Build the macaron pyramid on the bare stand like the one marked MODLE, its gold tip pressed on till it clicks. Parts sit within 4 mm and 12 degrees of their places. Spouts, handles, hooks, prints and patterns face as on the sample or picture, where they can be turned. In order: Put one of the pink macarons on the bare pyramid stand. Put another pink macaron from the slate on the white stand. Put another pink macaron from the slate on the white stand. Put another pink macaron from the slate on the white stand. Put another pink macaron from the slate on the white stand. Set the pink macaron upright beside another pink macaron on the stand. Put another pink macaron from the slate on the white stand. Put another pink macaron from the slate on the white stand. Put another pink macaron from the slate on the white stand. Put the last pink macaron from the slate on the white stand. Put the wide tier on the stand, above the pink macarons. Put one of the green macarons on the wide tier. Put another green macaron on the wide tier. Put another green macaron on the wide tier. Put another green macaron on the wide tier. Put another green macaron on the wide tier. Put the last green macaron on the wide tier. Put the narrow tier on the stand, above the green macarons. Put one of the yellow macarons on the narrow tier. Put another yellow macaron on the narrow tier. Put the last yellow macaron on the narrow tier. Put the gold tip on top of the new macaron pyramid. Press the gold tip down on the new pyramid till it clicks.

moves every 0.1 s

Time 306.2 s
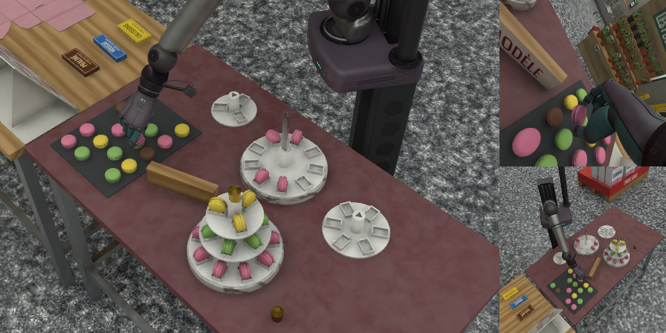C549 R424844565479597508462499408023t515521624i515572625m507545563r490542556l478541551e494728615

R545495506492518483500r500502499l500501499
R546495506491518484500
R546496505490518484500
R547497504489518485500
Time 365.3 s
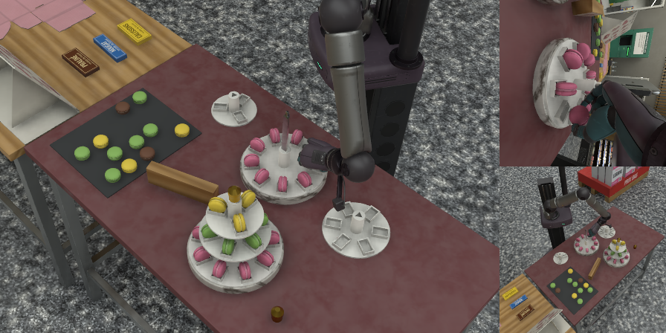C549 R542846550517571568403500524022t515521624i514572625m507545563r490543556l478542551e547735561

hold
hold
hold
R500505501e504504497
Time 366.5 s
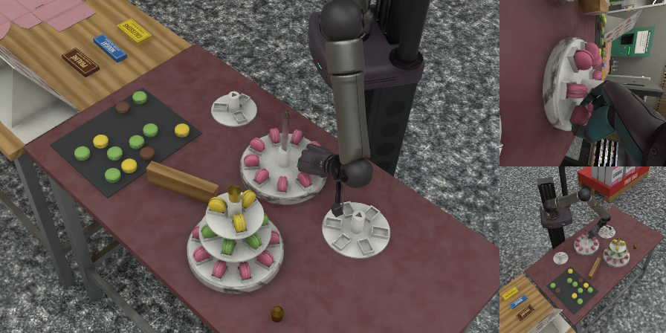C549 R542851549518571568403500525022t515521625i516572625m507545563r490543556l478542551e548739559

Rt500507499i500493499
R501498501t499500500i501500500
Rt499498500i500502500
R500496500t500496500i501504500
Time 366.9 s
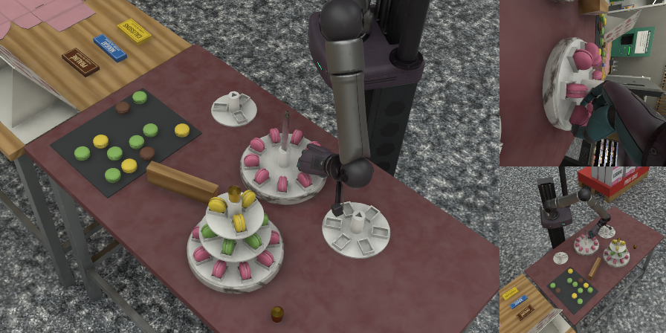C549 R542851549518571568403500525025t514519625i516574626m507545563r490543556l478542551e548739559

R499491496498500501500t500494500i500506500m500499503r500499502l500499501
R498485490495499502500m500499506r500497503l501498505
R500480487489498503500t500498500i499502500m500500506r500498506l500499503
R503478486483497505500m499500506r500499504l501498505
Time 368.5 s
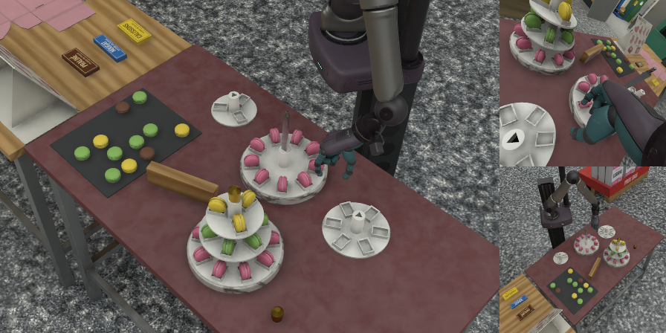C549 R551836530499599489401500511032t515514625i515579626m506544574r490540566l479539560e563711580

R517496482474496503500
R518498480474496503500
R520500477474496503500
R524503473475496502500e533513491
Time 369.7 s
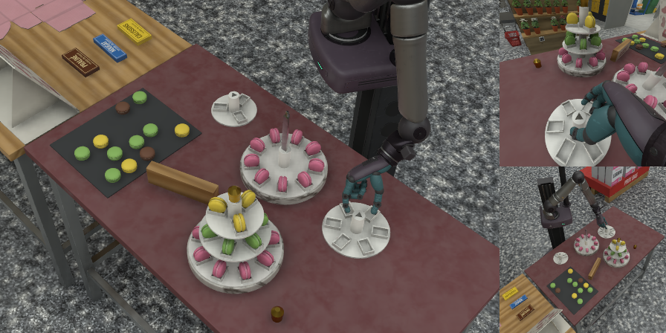C549 R567844508498584445400500504032t515514625i515579626m506544574r490540566l479539560e582722571

hold
R499508501
R499516500500499500500
R498522500
R499522501
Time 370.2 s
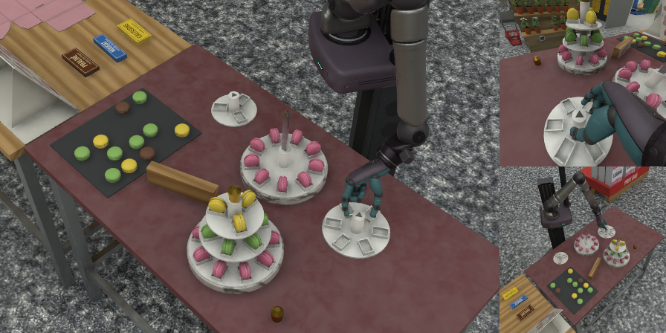C549 R567848508498584446400500503032t515514625i515579626m506544574r490540566l479539560e583725569

R499515501
hold
R500503501
hold
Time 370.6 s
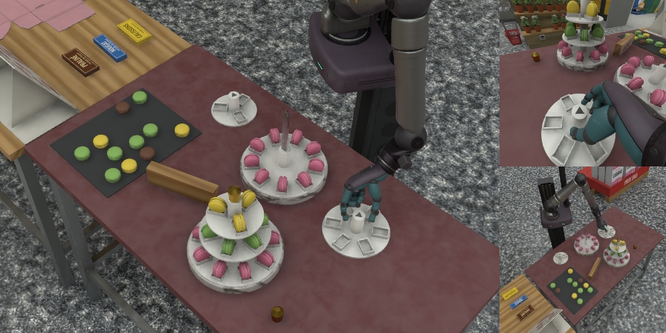C549 R567851508498584445400500503032t515514625i515579626m506544574r490540566l479539560e584728567

hold
hold
Rt500505500i500495500
hold
Rt500505500i500494500
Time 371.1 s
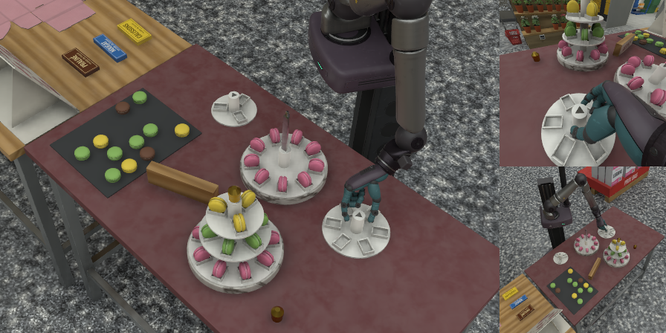C549 R567852508498584446400500503027t515518625i515575626m506544574r490540566l479539560e584728567

Rt500505500i500494500
Rt500505500i500494500
Rt500505500i500494500
Rt500505500i500496500
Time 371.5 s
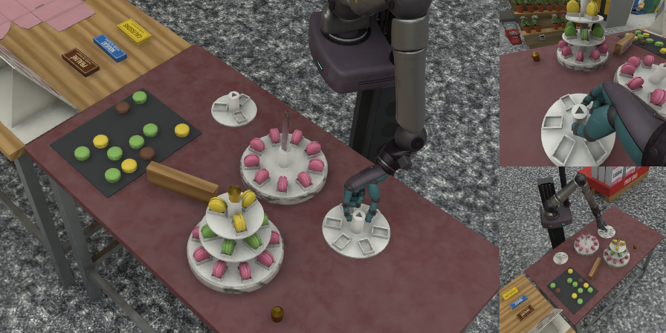C549 R567852508498584446400500503018t515523625i515569626m506544574r490540566l479539560e584728567

Rt500506500i500500499
Rt500506498i501493498
Rt501516495i502482495m500500497r500501498l500501498
Rt502524492i504472491r500500497l501500497
Rt502526491i504472490m500500497r500500497l501500497
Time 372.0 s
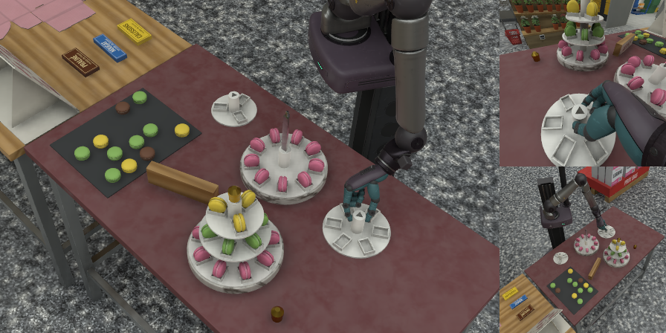C549 R567852508498584446400500503015t515526624i515567625m507544572r490540564l479539558e584728567

R500497501t502527491m500500497r500500497l501500497
R500487501t503527491m500500497r500500497
R500475501m500500497r500500497l500500498
R499458501m500500497r500500497l500500498e492470522
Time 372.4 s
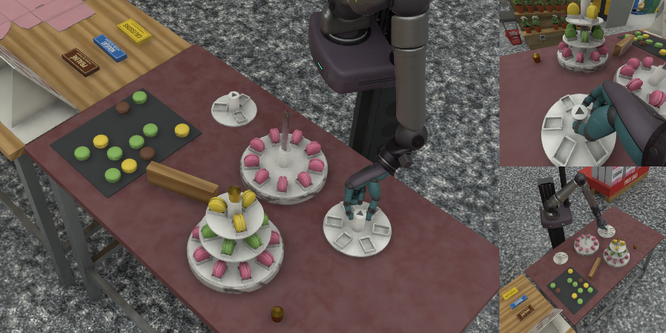C549 R567849508498584446400500503014t515526624i515566625m507544568r490540560l479539555e583726569

R499445502
R498436503500501500500m500500497r500501498l500501498
R497431505
R495429506500502500500m500500497r500501498
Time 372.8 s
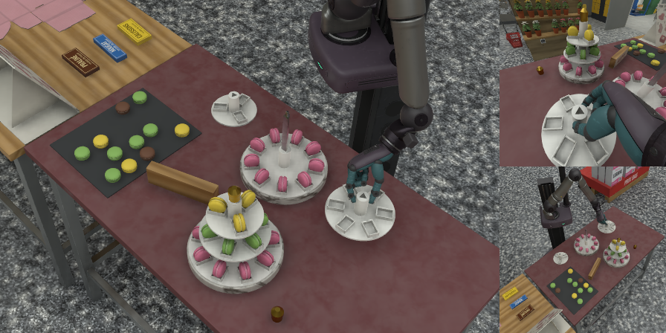C549 R567831509498584446400500504014t515526624i515566625m507544565r490541558l479540552e578713579

R493429509500503500500
R489431513500505500500m500501498r499501499l500501499
R486433518500507500500e486470551
R480437525500509500500
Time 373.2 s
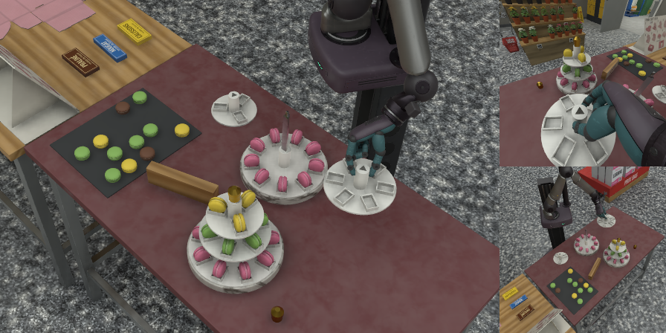C549 R564808512495584446400500509015t515526624i515566625m507545562r490541556l478541551e571701595

R475441531500510500500r500502499
R469448537500511500500
R465456542500512500500
R461466546500513500500
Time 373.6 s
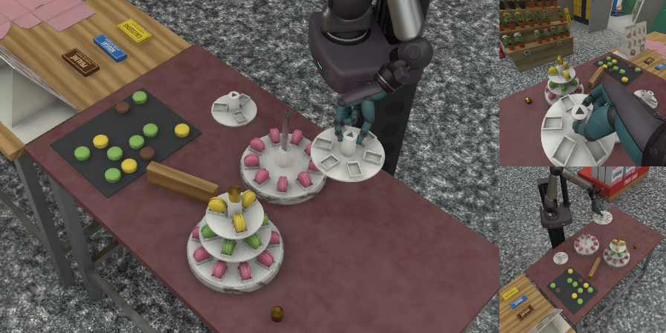C549 R554791522489584447402500520015t515526624i515566625m507545562r490543556l478541551e566694612

R459474549500514500500
R456482552500515500500
R455488553500516500500
R455496554500516500500
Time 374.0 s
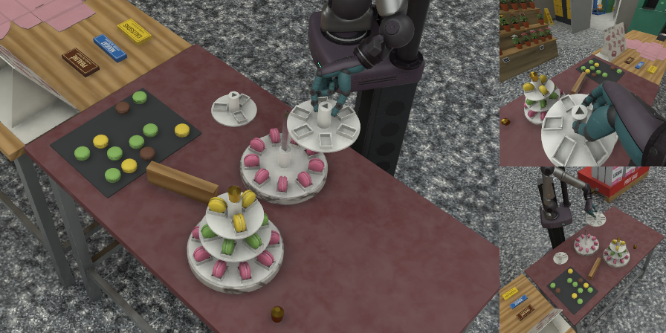C549 R540784538481584449406500535015t515526624i515566625m507545562r490543556l478541551e563691627

R456502553500516500500
R459510549500516501500
R465517542500514501500
R476522529500511500500
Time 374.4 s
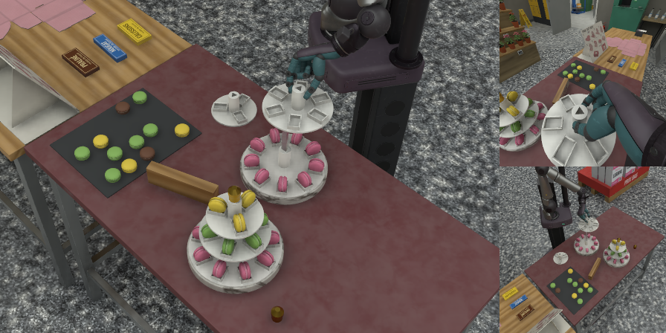C549 R525787553473584453414500550015t515526624i515566625m507545562r490543556l478541551e563691634

R485523518
R493517509
hold
hold
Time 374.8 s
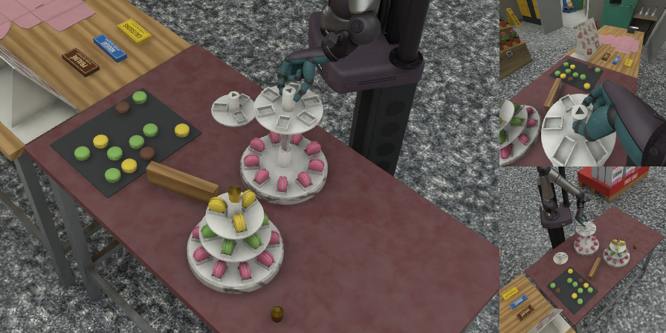C549 R522793557470584454417501555015t515526624i515566625m507545562r490543556l478541551e562691631

hold
hold
hold
R500501501500501501500
R500502501500502501500
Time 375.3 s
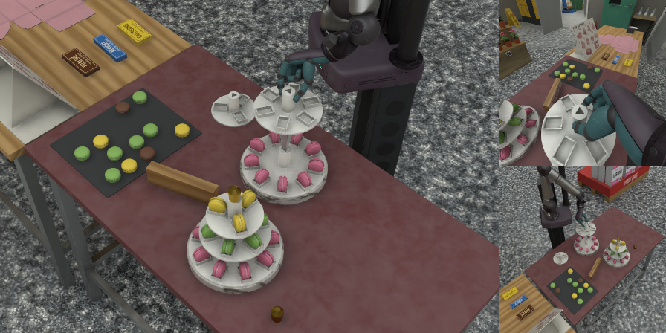C549 R521793557470584455417500556015t515526624i515566625m507545562r490543556l478541551e562691631

R500504501
R500505500500501501500
R500506501
R501506501
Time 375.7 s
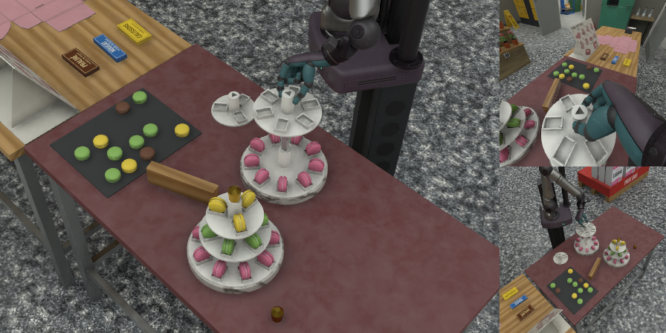C549 R521795557468583455418499557015t515526624i515566625m507545562r490543556l478541551e562691628

R501506501
R501506502
R500506502
R500506502
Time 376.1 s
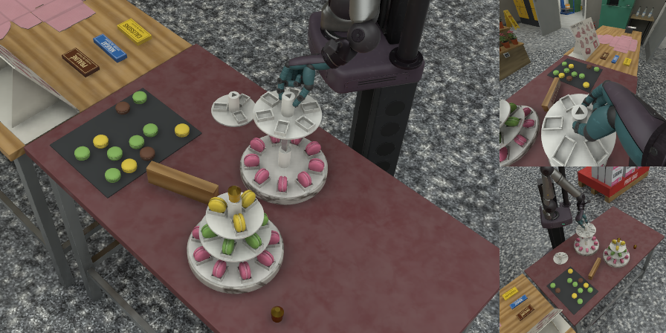C549 R521797557468583455418499557015t515526624i515566625m507545562r490543556l478541551e562691626

R500506501
R500506501
R500506501
R500505501
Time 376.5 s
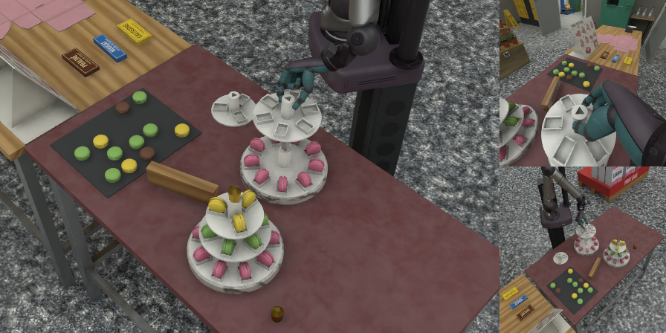C549 R521800557468583455418499557015t515526624i515566625m507545562r490543556l478541551e562692624

hold
hold
R500500502
hold
